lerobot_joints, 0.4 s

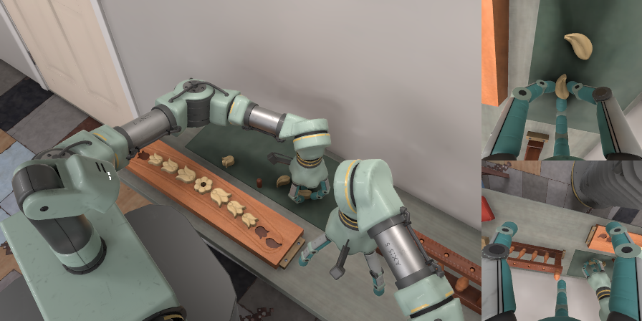R joints 98 42 -75 118 -124 132 120, 414 -183 251, 0 0 -100, 0 100 0, 142, tips 0 -82 147, 71 41 147, -71 41 147. L joints 73 19 -82 83 -141 110 92, 538 75 20, 0 0 -100, 42 91 0, 20, tips 0 17 147, 16 -10 147, -15 -9 147. Torso joints 263. Base. Camera 67 -439 1134, 29 51 -81, 82 -57 -7
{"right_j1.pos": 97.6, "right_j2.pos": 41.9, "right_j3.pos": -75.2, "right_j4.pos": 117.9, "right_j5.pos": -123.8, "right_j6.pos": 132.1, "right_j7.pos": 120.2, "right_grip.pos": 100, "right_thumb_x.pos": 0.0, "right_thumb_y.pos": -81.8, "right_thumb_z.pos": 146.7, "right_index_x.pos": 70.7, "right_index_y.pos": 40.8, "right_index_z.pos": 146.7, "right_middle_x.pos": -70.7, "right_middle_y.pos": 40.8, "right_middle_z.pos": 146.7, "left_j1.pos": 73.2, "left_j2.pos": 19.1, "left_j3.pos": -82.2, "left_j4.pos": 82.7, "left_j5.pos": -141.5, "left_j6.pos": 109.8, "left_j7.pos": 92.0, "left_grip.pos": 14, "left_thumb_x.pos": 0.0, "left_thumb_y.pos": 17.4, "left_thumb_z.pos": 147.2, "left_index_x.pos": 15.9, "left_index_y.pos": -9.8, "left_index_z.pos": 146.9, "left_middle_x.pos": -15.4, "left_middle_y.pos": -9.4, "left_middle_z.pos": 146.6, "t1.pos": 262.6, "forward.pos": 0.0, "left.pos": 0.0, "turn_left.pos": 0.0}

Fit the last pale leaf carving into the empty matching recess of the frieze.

{"right_j1.pos": 96.7, "right_j2.pos": 38.8, "right_j3.pos": -76.6, "right_j4.pos": 116.8, "right_j5.pos": -123.9, "right_j6.pos": 129.6, "right_j7.pos": 115.2, "right_grip.pos": 83, "right_thumb_x.pos": 0.0, "right_thumb_y.pos": -66.0, "right_thumb_z.pos": 146.1, "right_index_x.pos": 55.8, "right_index_y.pos": 32.4, "right_index_z.pos": 146.2, "right_middle_x.pos": -55.8, "right_middle_y.pos": 32.4, "right_middle_z.pos": 146.2, "left_j1.pos": 75.2, "left_j2.pos": 23.6, "left_j3.pos": -82.0, "left_j4.pos": 89.9, "left_j5.pos": -140.0, "left_j6.pos": 111.8, "left_j7.pos": 90.9, "left_grip.pos": 4, "left_thumb_x.pos": 0.0, "left_thumb_y.pos": 12.3, "left_thumb_z.pos": 145.3, "left_index_x.pos": 11.9, "left_index_y.pos": -5.8, "left_index_z.pos": 144.6, "left_middle_x.pos": -12.0, "left_middle_y.pos": -7.0, "left_middle_z.pos": 144.7, "t1.pos": 262.6, "forward.pos": 0.0, "left.pos": 0.0, "turn_left.pos": 0.0}
